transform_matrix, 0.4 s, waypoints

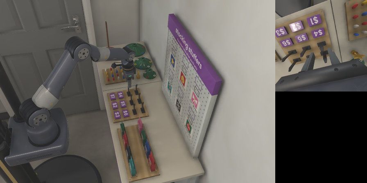R 575 256 104, 0 0 -100, 2 100 0, 44. Base. Camera 335 -869 1177, 18 68 -71, 97 -26 0
matrix: -1.000 0.018 -0.002 0.575 0.018 1.000 -0.002 0.256 0.002 -0.002 -1.000 0.104; gripper: 0.044
base: 0.000 0.000 0.000

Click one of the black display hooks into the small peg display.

matrix: -1.000 0.018 -0.003 0.574 0.018 1.000 -0.002 0.256 0.003 -0.002 -1.000 0.098; gripper: 0.026
base: 0.000 0.000 -0.001
